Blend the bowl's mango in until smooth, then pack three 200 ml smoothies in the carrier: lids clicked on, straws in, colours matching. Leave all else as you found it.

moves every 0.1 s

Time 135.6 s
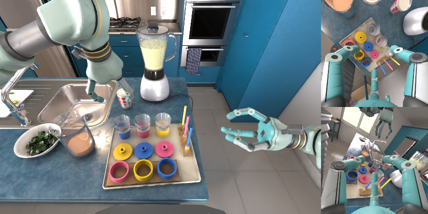C543 R549589321402500520520500598050t500467647i529516646m471517647e622614245 L463578346500597526499474597087t500552647i544475647m456474647e400545311 E500543

L480565542485501500500e513563508
L480567542485501500500
L481567540486500500500
L483569537487500500500
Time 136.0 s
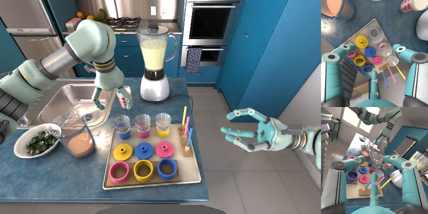C543 R549589320402500520520500598050t500467647i529516646m471517647e622614244 L457598359500600509500491600095t500556646i548472647m452472647e405564313 E500543

L487570527490500500500
L491568517
L495557507
L497542502
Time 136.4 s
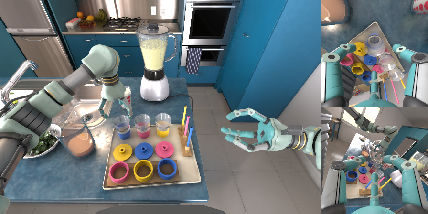C543 R549589320402500520520500598050t500467647i529516646m471517647e622615244 L454619366500600500500500600095t500556646i548472647m452472647e411578312 E500543

L498524499
hold
L500503499500500500500
hold
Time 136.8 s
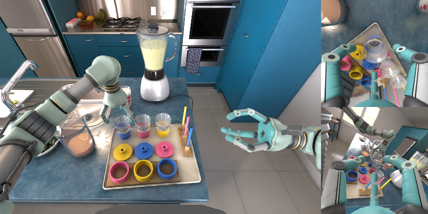C543 R549589320402500520520500598050t500467647i529516646m471517647e622615244 L454626366500600500500500600095t500556646i548472647m452472647e412583311 E500543

hold
hold
L499505498
L498513498e506514498
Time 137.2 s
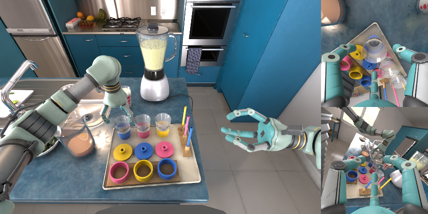C543 R549589320402500520520500598050t500467647i529516646m471517647e622615244 L454626367500600500500500600095t500556646i548472647m452472647e412583312 E500543

L499523498e509522496
L499529499
L499526499
L499520499
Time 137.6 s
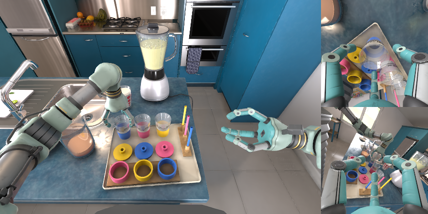C543 R549589320402500520520500598050t500467647i529516646m471517647e622614245 L454633367500600500500500600095t500556646i548472647m452472647e414589310 E500543

hold
L499505498
hold
hold
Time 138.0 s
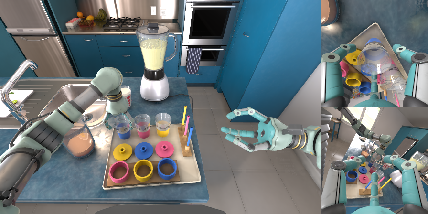C543 R549589320402500520520500598050t500467647i529516646m471517647e622614245 L454636366500600500500500600095t500556646i548472647m452472647e414592309 E500543

hold
Lt500495500i497502500m503502500
Lt500487500i490506500m510506500
Lm510506500
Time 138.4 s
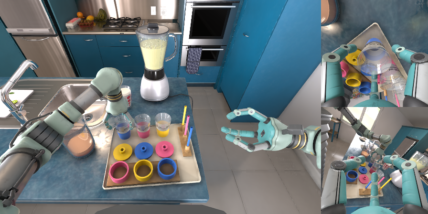C543 R549589320402500520520500598050t500467647i529516646m471517647e622614245 L454636366500600500500500600087t500551647i545474647m455474647e414592309 E500543

Lt500488500i490506500m510506500
Lt500490500i490506500m510506500
Lt500498499i496502499m504502499
Lt500495499i493504498m508505498
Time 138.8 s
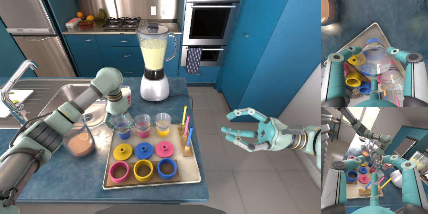C543 R549589320402500520520500598050t500467647i529516646m471517647e622614245 L454636366500600500500500600069t500541647i537478647m462478647e414592309 E500543

Lt500492498i489506497m511507497
L499497499
L499492499
L499484499
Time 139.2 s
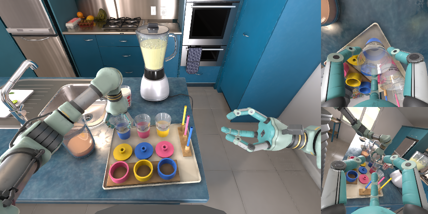C543 R549589320402500520520500598050t500467647i529516646m471517647e622614245 L454636366500600500500500600068t500542646i537479646m463479646e414591309 E500543

L499470498
L501457497
L507453489
L516457478
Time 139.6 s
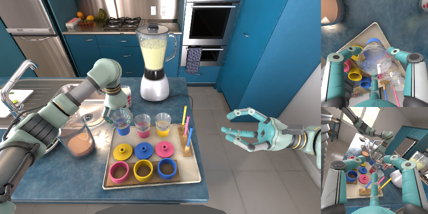C543 R549589320402500520520500598050t500467647i529516646m471517647e622614245 L454626366500600500500500600068t500542646i537479646m463479646e412584311 E500543

L529470460
L541482445
L549492434e502492503
L553497429e510493506
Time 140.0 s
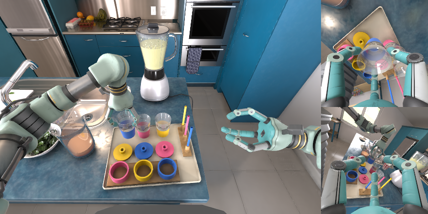C543 R549589320402500520520500598050t500467647i529516646m471517647e622614245 L465619353500600501500499600068t500542646i537479646m463479646e409578312 E500543

L555499427e519494509
L556499427499501500500e527493512
L557499432e536493514
L560499439e548493516
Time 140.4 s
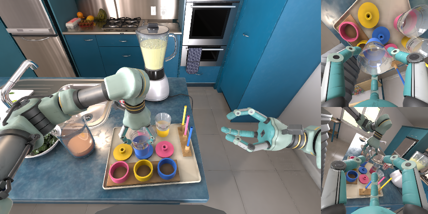C543 R549589320402500520520500598050t500467647i529516646m471517647e622614245 L480619334500600501500499600068t500542646i537479646m463479646e416575315 E500543

L565500456e558495516
L566502472e564500513
L552509486
L532514494i491507498
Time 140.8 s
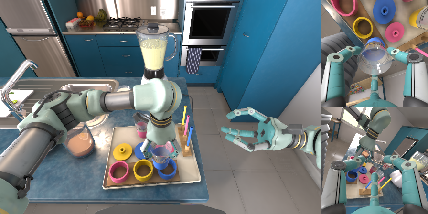C543 R549589321402500520520500598050t500467647i529516646m471517647e622614245 L501620321499600500501500600068t500542646i537479646m463479646e433574320 E500543

L514513497
L503508498
hold
hold
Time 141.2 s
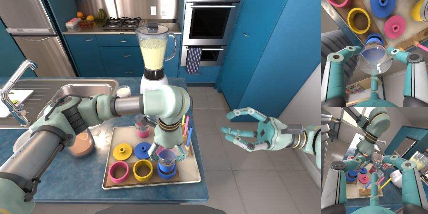C543 R549589320402500520520500598050t500467647i529516646m471517647e622614245 L505623321500600500501500600068t500542646i537479646m463479646e436577320 E500543

hold
hold
hold
L499502499
